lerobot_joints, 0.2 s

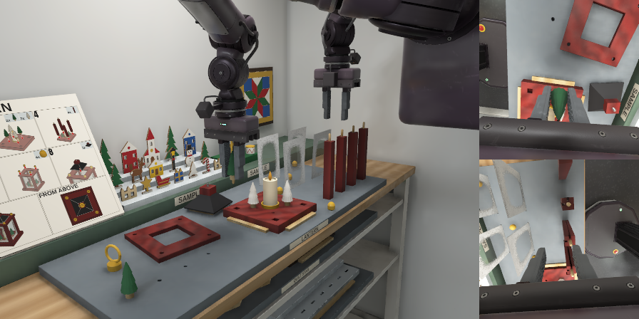R joints 131 53 -129 122 -74 18 63, 410 -240 228, -1 0 -100, -100 0 1, 40. L joints 105 31 -114 104 -72 9 75, 459 121 150, -1 0 -100, 100 6 -1, 24. Torso joints 719. Base. Camera -82 719 391, 64 -73 -26, -76 -65 -3
{"right_j1.pos": 131.1, "right_j2.pos": 53.1, "right_j3.pos": -128.5, "right_j4.pos": 121.9, "right_j5.pos": -74.2, "right_j6.pos": 17.9, "right_j7.pos": 63.0, "right_grip.pos": 36, "left_j1.pos": 104.9, "left_j2.pos": 31.0, "left_j3.pos": -113.7, "left_j4.pos": 104.2, "left_j5.pos": -71.8, "left_j6.pos": 8.6, "left_j7.pos": 75.4, "left_grip.pos": 21, "t1.pos": 719.1, "forward.pos": 0.0, "left.pos": 0.0, "turn_left.pos": 0.0}

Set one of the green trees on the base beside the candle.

{"right_j1.pos": 131.1, "right_j2.pos": 53.1, "right_j3.pos": -128.6, "right_j4.pos": 121.9, "right_j5.pos": -74.1, "right_j6.pos": 17.9, "right_j7.pos": 63.0, "right_grip.pos": 36, "left_j1.pos": 106.3, "left_j2.pos": 21.2, "left_j3.pos": -113.0, "left_j4.pos": 99.1, "left_j5.pos": -70.9, "left_j6.pos": 12.3, "left_j7.pos": 84.9, "left_grip.pos": 18, "t1.pos": 719.2, "forward.pos": 0.0, "left.pos": 0.0, "turn_left.pos": 0.0}
